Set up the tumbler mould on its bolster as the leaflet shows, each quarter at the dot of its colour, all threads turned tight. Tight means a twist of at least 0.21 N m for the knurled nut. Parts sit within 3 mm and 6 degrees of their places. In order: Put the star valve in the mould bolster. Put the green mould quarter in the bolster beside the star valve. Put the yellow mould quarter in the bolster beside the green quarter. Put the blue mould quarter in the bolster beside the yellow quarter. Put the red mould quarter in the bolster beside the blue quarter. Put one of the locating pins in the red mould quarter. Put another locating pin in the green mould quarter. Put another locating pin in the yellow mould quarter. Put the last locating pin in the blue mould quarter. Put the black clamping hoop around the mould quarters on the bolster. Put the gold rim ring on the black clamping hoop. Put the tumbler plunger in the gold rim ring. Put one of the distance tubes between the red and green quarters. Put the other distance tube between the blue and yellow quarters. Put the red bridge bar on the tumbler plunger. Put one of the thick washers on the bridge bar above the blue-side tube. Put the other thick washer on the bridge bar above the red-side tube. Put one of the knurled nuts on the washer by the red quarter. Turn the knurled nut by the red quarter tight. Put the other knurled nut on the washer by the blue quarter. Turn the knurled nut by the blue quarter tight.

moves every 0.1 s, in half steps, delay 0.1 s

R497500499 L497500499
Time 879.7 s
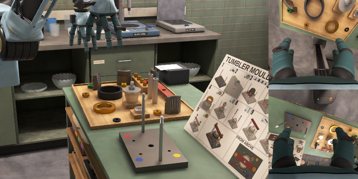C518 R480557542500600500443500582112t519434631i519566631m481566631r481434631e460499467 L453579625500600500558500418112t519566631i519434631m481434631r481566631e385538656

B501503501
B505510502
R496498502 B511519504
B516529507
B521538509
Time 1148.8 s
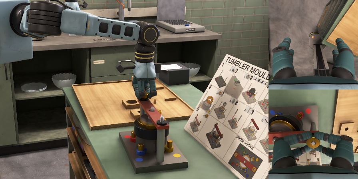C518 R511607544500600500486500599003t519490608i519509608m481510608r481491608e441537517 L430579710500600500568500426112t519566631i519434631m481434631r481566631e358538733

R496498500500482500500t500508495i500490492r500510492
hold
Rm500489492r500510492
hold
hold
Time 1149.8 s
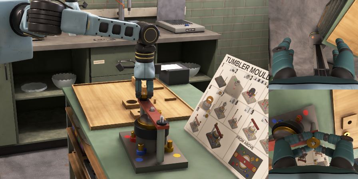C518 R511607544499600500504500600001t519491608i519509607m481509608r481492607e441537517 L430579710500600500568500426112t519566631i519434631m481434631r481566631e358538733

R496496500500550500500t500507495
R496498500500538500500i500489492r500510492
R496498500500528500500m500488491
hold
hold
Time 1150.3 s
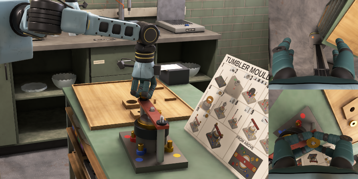C518 R511607544499600500533500594001t519491608i519508608m481509608r481493608e441536517 L430579710500600500568500426112t519566631i519434631m481434631r481566631e358538733

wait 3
Rt500506496i500492494m500490493r500508494
R496492500t500497499i500502498m500500497r500498498
R496472500t500488501i500513501m500511500r500487501
R497446504500498500500t500486501i500516502m500515501r500483502
R500420513501472497500t500486501i500516501m500515501r500483501
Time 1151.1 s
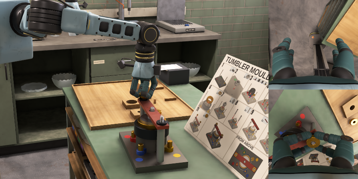C518 R512606544499600500536501593008t519487608i519512608m481512608r481489608e441536517 L430579710500600500568500426112t519566631i519434631m481434631r481566631e358538733

R504416527502442499500t500492501i500510501m500509501r500490501e510506502
R510440540500414500500t500497500i500504500m500504500r500496500e522516505
R515468546500396500500
R517496550500386500500i500499500r500501500
R515512550500382500500m500500501
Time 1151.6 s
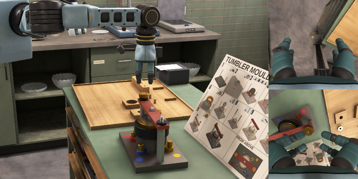C518 R513593549500600500498500600034t519475609i519525609m481525609r481475610e443537518 L430579710500600500568500426112t519566631i519434631m481434631r481566631e358538733

R513524551500382500500
R511530552500382500500
R513536551500380500500
R513540551502380499500e536524516
R515544550502380499500m500500499
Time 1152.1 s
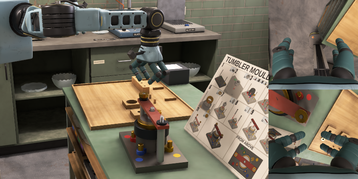C518 R516598559499600500427500568033t519475609i519524609m481525610r481476609e450539521 L430579710500600500568500426112t519566631i519434631m481434631r481566631e358538733

R515546550502382499500
R513548551501382497500
R513550551501382497500
R511550552501380497500
R513552551500380500500
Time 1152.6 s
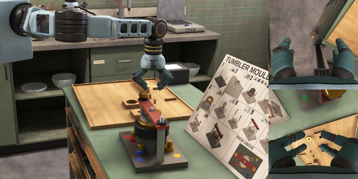C518 R520607569500600500400500494033t519475609i519524609m481525609r481476609e458543525 L430579710500600500568500426112t519566631i519434631m481434631r481566631e358538733

R515552550500382500500
R515554550500382500500
R512554549502382499500
R513554551502382499500
R512554549501384497500
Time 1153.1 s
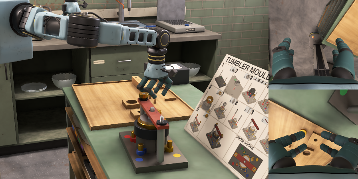C518 R523618579499600500435499424033t519475609i519524609m481525609r481476609e466548531 L430579710500600500568500426112t519566631i519434631m481434631r481566631e358538733

R512554548501388497500
R512550543501400497500
R508546536500414500500
R507540528502434499500
R503534521500452500500
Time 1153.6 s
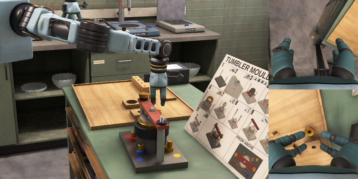C518 R526628587499600500497500400033t519475609i519524609m481525609r481476609e472554538 L430579710500600500568500426112t519566631i519434631m481434631r481566631e358538733

R502522513501470497500
R499510507
hold
hold
R497498499500500500500
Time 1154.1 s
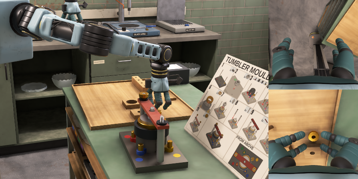C518 R527633591500600500524500403033t519475609i519524609m481525609r481476609e474556540 L430579710500600500568500426112t519566631i519434631m481434631r481566631e358538733

hold
hold
hold
R495510498
R492524497
R492534497
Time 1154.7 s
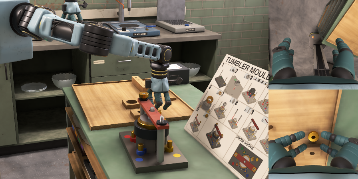C518 R527634591500600500524500403033t519475609i519524609m481525609r481476609e474556540 L430579710500600500568500426112t519566631i519434631m481434631r481566631e358538733

R495534498
R495528498
R496518500
hold
hold
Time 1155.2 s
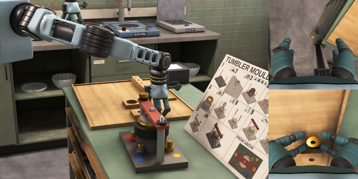C518 R526640590499600500524500403033t519475609i519524609m481525609r481476609e474558541 L430579710500600500568500426112t519566631i519434631m481434631r481566631e358538733

hold
hold
R500498500t500505500i500495500m500495500r500505500
R501498502
Rt500505500i500495500m500495500r500505500
Rt500505500i500495500m500495500r500505500
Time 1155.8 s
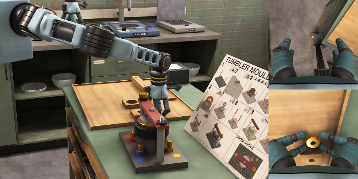C518 R527640590500600500524500403026t519479609i519521609m481521609r481479609e474558541 L430579710500600500568500426112t519566631i519434631m481434631r481566631e358538733

Rt500505500i500495500m500495500r500505500
Rt500505500i500495500m500495500r500505500
Rt500505500i500495500m500495500r500505500
Rt500505500i500495500m500495500r500505500
Rt500505500i500495500m500495500r500505500
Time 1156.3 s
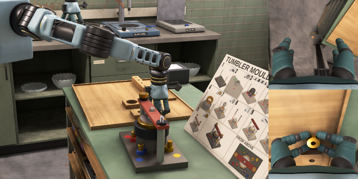C518 R527640591500600500524500403012t519486609i519514609m481515609r481486610e474558541 L430579710500600500568500426112t519566631i519434631m481434631r481566631e358538733

R497498499500502500500i500499500m500501500r500500499
Rt500503497i500495496m500495496r500505496
R497498499500500500500t500505495i500490492m500490492r500511492
Rt500505495m500489492r500511492
Rm500491494
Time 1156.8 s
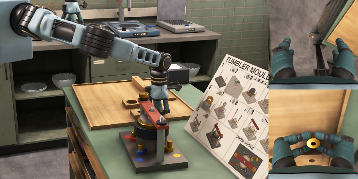C518 R527640590499600500524500403004t519490607i519510607m481512608r481488608e474558541 L430579710500600500568500426112t519566631i519434631m481434631r481566631e358538733

Rt500505497m500491494
Rm500491495r500509494
hold
Rt500504498
R497494499
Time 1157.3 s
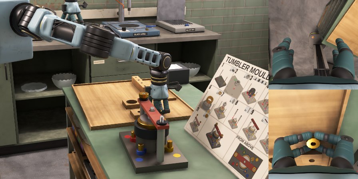C518 R527640590499600500524500403002t519491607i519509607m481511608r481489608e474558541 L430579710500600500568500426112t519566631i519434631m481434631r481566631e358538733

R496472497
R499444489500498500500
R504412461500492500500
R510392427500484500500
R516390389500476500500t500505496i500491494m500490493r500511492
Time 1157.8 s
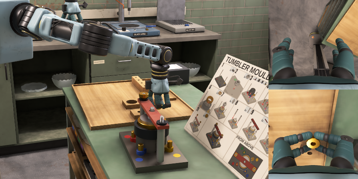C518 R527632587500600500526500403002t519491607i519509607m481511608r481489608e473555539 L430579710500600500568500426112t519566631i519434631m481434631r481566631e358538733

R521402362500472500500t500506496i500490493m500489492r500512491
R523416343500468500500t500507495i500489492m500488491r500513490e453464452
R521428333498466501500m500488491e453472458
R514434329498464501500
R505438327498464501500m500488491r500513491
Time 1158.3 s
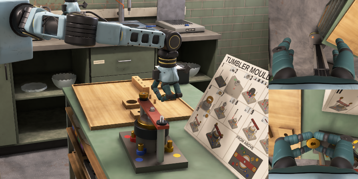C518 R532614559500600500545500411000t519492607i519508607m481510608r481490608e464547529 L430579710500600500568500426112t519566631i519434631m481434631r481566631e358538733

R491438327500464500500
R480438326499462498500
R469438327499462498500
R460438331497462499500e458486476
R453444334498464501500
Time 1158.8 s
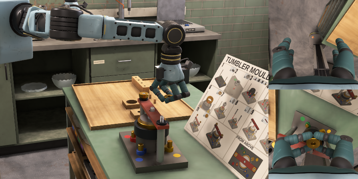C518 R530603525500600501566500425000t519492607i519508607m481510608r481490608e454541522 L430579710500600500568500426112t519566631i519434631m481434631r481566631e358538733

R447452341498466501500
R448468358498468501500
R455486377498472501500
R467508412498480501500
R477522442
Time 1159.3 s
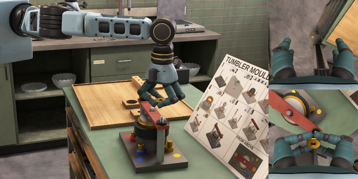C518 R521596497500600501580501441000t519492607i519508607m481510608r481491608e448540519 L430579710500600500568500426112t519566631i519434631m481434631r481566631e358538733

R489522472497494499500
R492514488
hold
hold
hold
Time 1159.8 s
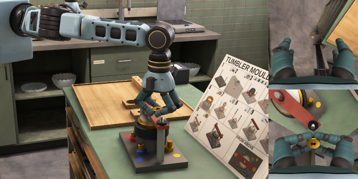C518 R519599491500600500583500444000t519492607i519508607m481510608r481491608e448540519 L430579710500600500568500426112t519566631i519434631m481434631r481566631e358538733

hold
R498498501
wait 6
R496496502
hold
hold
R496498500
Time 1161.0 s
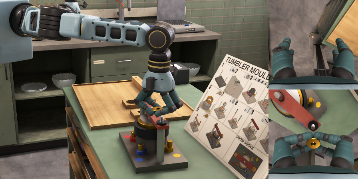C518 R519599492500600499583500444000t519492607i519508607m481510608r481491608e448540519 L430579710500600500568500426112t519566631i519434631m481434631r481566631e358538733

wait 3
R497498504
R499500507
R502502510
R503504512
R503506512
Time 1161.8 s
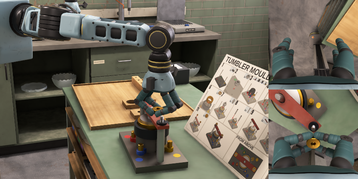C518 R520600492500600499583500444000t519492607i519508607m481510608r481491608e447540519 L430579710500600500568500426112t519566631i519434631m481434631r481566631e358538733

R503504512
R504504514
R506502513
R506502513
R506504513
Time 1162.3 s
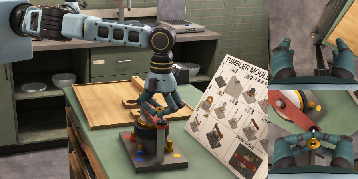C518 R521601495500600499583500444000t519492607i519508607m481510608r481491608e448541519 L430579710500600500568500426112t519566631i519434631m481434631r481566631e358538733

R503504512
R502506510
R499506507
R497508504
R496508502
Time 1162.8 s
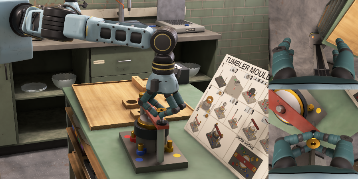C518 R522602497500600499583500444000t519492607i519508607m481510608r481491608e449541520 L430579710500600500568500426112t519566631i519434631m481434631r481566631e358538733

R497510499
R497510499
R497512499
R496510502
R496506502
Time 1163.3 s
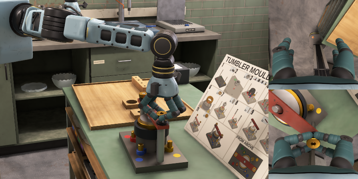C518 R523605497500600499583500444000t519492607i519508607m481510608r481491608e450541520 L430579710500600500568500426112t519566631i519434631m481434631r481566631e358538733

hold
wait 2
R496500500502508499500
R496500500502518499500
R496500500500544500500
R496500500500572500500e503502501
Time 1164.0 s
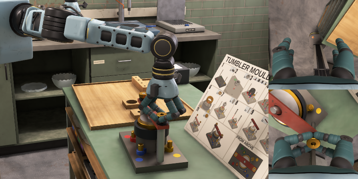C518 R523605497500600500581500441000t519492607i519509607m481510607r481491608e450542520 L430579710500600500568500426112t519566631i519434631m481434631r481566631e358538733

R496500502500608500500
R496500502499634498500t500506496i500490493m500489492r500511492
R496500502499652498500e500500500
R496500502499660498500
R496500502500662500500
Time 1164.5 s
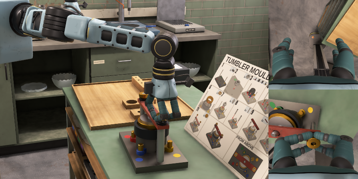C518 R523606497499600500525500403001t519492607i519509607m481510607r481491608e450541520 L430579710500600500568500426112t519566631i519434631m481434631r481566631e358538733

R496500502500664500500
R496500502499664498500
R496500502499664498500e500496500
R496500502499664498500
R496500502500664500500
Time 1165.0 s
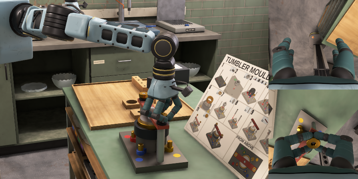C518 R523606497499600500425500434001t519492607i519509607m481510607r481491608e451540521 L430579710500600500568500426112t519566631i519434631m481434631r481566631e358538733

R496500502500664500500
R496500502500664500500
R496500502498664501500e499498503
R496500502498662501500
R496500502498662501500
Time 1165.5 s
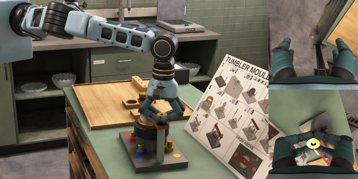C518 R523606497500600501407500536001t519492607i519508607m481510607r481491608e451539521 L430579710500600500568500426112t519566631i519434631m481434631r481566631e358538733

R496500502500664500500
R496500502499664498500
R496500502500664500500
R496500502500662500500e506492504
R496500502500662500500
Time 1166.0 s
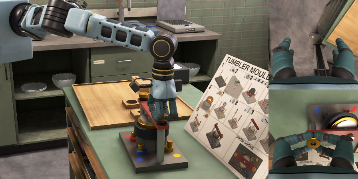C518 R523606497501600500490500600000t519492607i519508607m481510607r481491608e451537521 L430579710500600500568500426112t519566631i519434631m481434631r481566631e358538733

R496500502500662500500
R496500502500662500500e506496504
R496500502500662500500
R496500502500654500500
R496500502500614500500
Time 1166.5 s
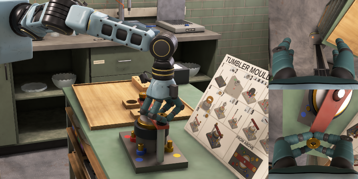C518 R523606497500600500584500554000t519492607i519508607m481510607r481491608e452535522 L430579710500600500568500426112t519566631i519434631m481434631r481566631e358538733

R496500502500568500500
hold
hold
hold
hold
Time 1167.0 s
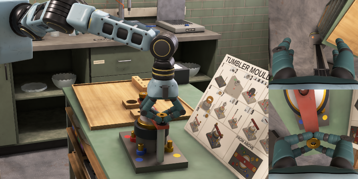C518 R523606497500600499600500506000t519492607i519508607m481510607r481491608e452534523 L430579710500600500568500426112t519566631i519434631m481434631r481566631e358538733

R496498502
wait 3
R496498500500498500500m500489493
R496500500500492500500t500503498i500493495m500492495r500508494
R496500500500474500500t500497500i500501499m500500498r500500498
R496500500500450500500t500492502i500508501m500506501r500493501
R497500499502410499500t500491502i500509502m500508501r500492501
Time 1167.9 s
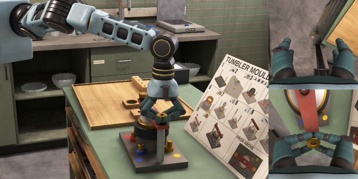C518 R523606497500600499600500510002t519491607i519509607m481510608r481490608e452534523 L430579710500600500568500426112t519566631i519434631m481434631r481566631e358538733

R498498501502376499500t500491502i500509502m500507502r500492501
R498496501500352500500t500496501i500507502m500506502r500493501
R498496501500342500500t500499500i500502501m500502501r500498501e496516495
R498496501500338500500t500501500
R497496499500336500500i500498500m500499500
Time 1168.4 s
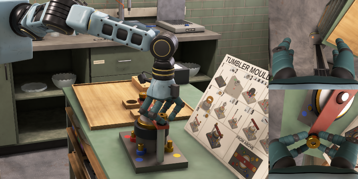C518 R523606497500600500564500577022t519481609i519519609m481519609r481481609e452535522 L430579710500600500568500426112t519566631i519434631m481434631r481566631e358538733

R497494499500334500500r500501500
R496494500500334500500
R496496502500336500500
R496498502500336500500e498514496
R496498502499336498500
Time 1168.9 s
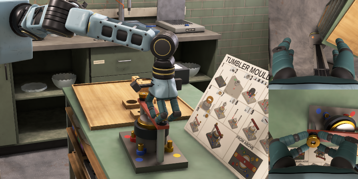C518 R523605497500600500459500591019t519482609i519517609m481518609r481482609e451537521 L430579710500600500568500426112t519566631i519434631m481434631r481566631e358538733

R498498501500336500500
R497498499499336498500
R497498499500336500500
R496498500500336500500
R496498500500336500500e501512497
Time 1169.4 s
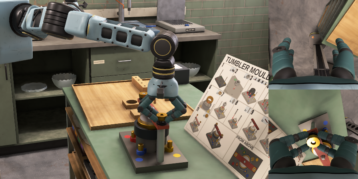C518 R523605497500600500400500504019t519482609i519517609m481518609r481482609e451539521 L430579710500600500568500426112t519566631i519434631m481434631r481566631e358538733

R496498500500334500500
R498498501500334500500
R498498501500336500500
R498498501500336500500
R496498500502336499500e501512497
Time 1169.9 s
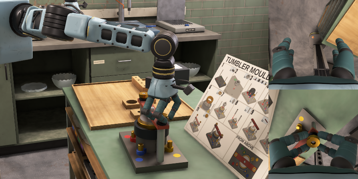C518 R523605497500600500453500412019t519482609i519517609m481518609r481482609e450540520 L430579710500600500568500426112t519566631i519434631m481434631r481566631e358538733

R496498500502336499500
R496498500502336499500
R496498500500344500500
R498498501500384500500
R498498501500432500500
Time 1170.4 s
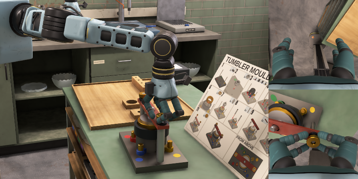C518 R523605497500600500557500418019t519482609i519517609m481518609r481482609e450542520 L430579710500600500568500426112t519566631i519434631m481434631r481566631e358538733

hold
hold
hold
hold
R496498500500502500500t500505500i500495500m500495500r500505500
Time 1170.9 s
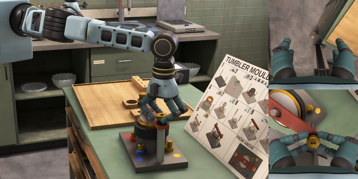C518 R523605497500600500579500438019t519482609i519517609m481518609r481482609e450542520 L430579710500600500568500426112t519566631i519434631m481434631r481566631e358538733

R496498500500506500500
R496498500500514500500t500505500i500495500m500495500r500505500
R498498501500524500500t500505500i500495500m500495500r500505500
R498498501500542500500t500499500i500500499m500500499r500505500
R498498501499562498500t500502498i500496497m500495497r500504497
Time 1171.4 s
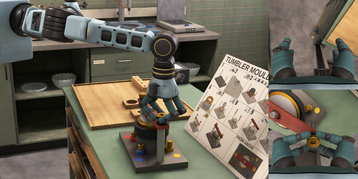C518 R523605497499600500573501432008t519488609i519512610m481513610r481487610e450542520 L430579710500600500568500426112t519566631i519434631m481434631r481566631e358538733

R496498500499594498500t500505495i500492493m500491493r500508493e499500498
R497498499500624500500
R498498501500646500500i500492495
R496496502500658500500t500505497i500492495m500493495r500508494
R496496502499662498500i500492494m500492494r500509493e500496500
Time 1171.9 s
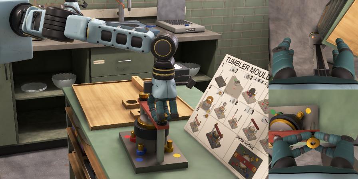C518 R523606496500600500510500401005t519489607i519510607m481510608r481490608e450541520 L430579710500600500568500426112t519566631i519434631m481434631r481566631e358538733

R496496502500664500500t500506497i500491494m500491494
R496496502500664500500
R496496502500664500500
R498496501500664500500e502498504
R498496501500664500500t500505496r500509493
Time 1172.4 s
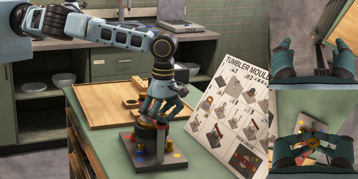C518 R523606497500600500416500446004t519490607i519510608m481510608r481490608e450540520 L430579710500600500568500426112t519566631i519434631m481434631r481566631e358538733

R498496501500664500500
R498496501500664500500
R498496501500664500500
R496496502500662500500
R496496502500662500500e504494503
